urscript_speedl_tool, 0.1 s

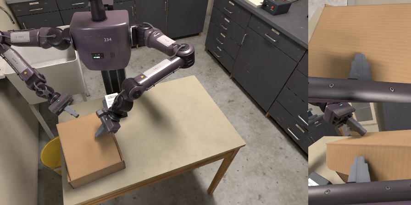R -384 794 639, 82 25 -52, -57 23 -79, 0. L -257 805 533, -61 75 -25, -51 -13 85, 0. Base. Camera 1759, 0 74 67, 100 0 0

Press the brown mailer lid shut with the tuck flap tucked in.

speedl(in_tool([-0.023, 0.021, 0.021, 0.00, 0.00, 0.00]), a=5) # right
rq_move(255) # right
speedl(in_tool([-0.004, 0.004, 0.003, 0.00, 0.00, 0.00]), a=5) # left
rq_move(255) # left
set_base([0.000, 0.000, 0.00])
